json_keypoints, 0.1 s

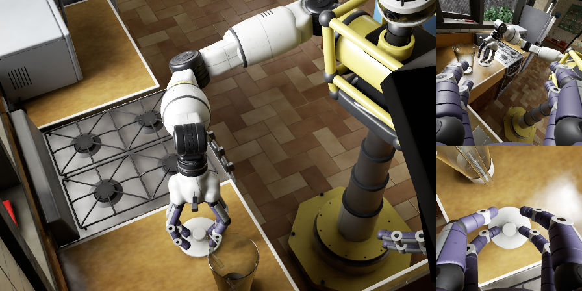R 825 -12 53, 20 31 -93, 83 -56 0, 53, tips 29 -40 234, 29 39 234, -29 39 234, -29 -39 234. L 464 388 388, 29 -91 -29, -88 -37 28, 202, tips 29 117 235, 29 -117 234, -29 -117 234, -29 117 234. Camera 1277 751 1584, -36 -51 -78, -79 61 -3
{"right": {"points": [800.5, -48.8, 164.3, 794.5, 8.1, 52.8, 855.0, -32.3, 52.6], "thumb": [29.5, -39.5, 233.9], "index": [29.5, 38.8, 234.0], "middle": [-29.5, 38.8, 234.0], "ring": [-29.5, -38.9, 234.0]}, "left": {"points": [429.1, 497.9, 422.3, 366.0, 347.3, 419.1, 562.0, 429.6, 356.2], "thumb": [29.5, 116.9, 234.5], "index": [29.5, -116.9, 234.5], "middle": [-29.5, -116.9, 234.5], "ring": [-29.5, 116.9, 234.5]}}

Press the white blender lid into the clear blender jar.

{"right": {"points": [800.5, -48.9, 160.3, 800.5, 4.2, 48.8, 849.0, -28.4, 48.6], "thumb": [29.5, -31.5, 234.9], "index": [29.5, 29.8, 235.0], "middle": [-29.5, 29.8, 235.0], "ring": [-29.5, -29.9, 235.0]}}
